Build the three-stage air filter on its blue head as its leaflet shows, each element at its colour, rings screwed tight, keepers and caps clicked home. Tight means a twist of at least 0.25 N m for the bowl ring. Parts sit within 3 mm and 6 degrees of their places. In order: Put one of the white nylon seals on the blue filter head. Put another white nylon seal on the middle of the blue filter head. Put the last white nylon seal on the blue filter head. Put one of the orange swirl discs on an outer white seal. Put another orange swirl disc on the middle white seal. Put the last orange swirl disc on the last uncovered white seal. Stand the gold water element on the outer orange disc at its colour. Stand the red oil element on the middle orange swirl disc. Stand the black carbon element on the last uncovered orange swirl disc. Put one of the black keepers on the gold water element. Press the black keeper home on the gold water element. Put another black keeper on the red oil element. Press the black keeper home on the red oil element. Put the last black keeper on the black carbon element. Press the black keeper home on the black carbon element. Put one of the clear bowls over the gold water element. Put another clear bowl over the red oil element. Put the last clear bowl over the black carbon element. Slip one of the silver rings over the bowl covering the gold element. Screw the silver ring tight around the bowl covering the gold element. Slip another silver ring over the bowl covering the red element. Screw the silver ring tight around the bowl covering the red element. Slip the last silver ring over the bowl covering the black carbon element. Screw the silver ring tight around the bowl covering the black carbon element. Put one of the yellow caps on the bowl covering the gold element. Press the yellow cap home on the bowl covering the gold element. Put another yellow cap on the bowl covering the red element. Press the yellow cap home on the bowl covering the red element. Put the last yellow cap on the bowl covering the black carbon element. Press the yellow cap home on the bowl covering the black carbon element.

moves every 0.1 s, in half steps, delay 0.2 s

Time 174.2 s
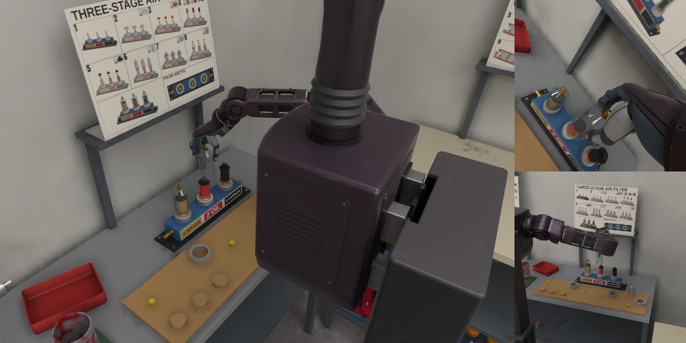C535 R473655489500600499407500536038t512512605i520563605m506563605r492534548l482535544e560604467

R498512502
hold
R502500498502502500500
hold
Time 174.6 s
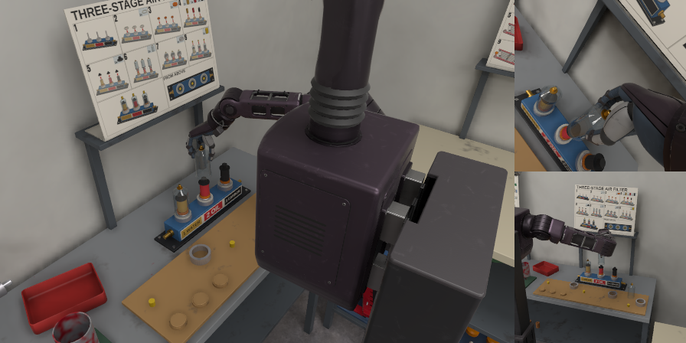C535 R470658494500600499407500537038t512512605i520563605m506563605r492535547l482536543e555607467

hold
R499498496
hold
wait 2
R499510496
